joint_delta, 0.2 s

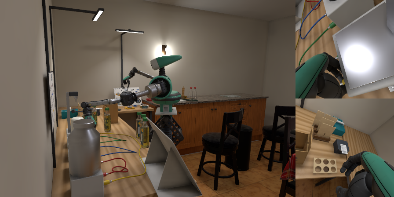R joints 110 89 -83 113 -96 79 -153, 443 -390 351, 0 1 -100, 100 -4 0, 31, tips 15 24 124, 24 70 125, 6 70 125, -10 40 66, -21 39 60. L joints 74 36 -77 42 65 -98 135, 559 414 58, 14 -22 -97, 64 -72 26, 9, tips 10 -35 123, 22 -60 126, 1 -59 126, -10 -43 56, -22 -42 51. Torso joints 332. Base. Camera -47 1788 547, 11 -98 -15, -99 -11 1

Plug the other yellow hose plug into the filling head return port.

R498492498494498500502501t500500500i500500500m500500500r500500500l500500500 L507467497435492520472491t509467484i498520492m504520490r500500500l501501501 B500500500
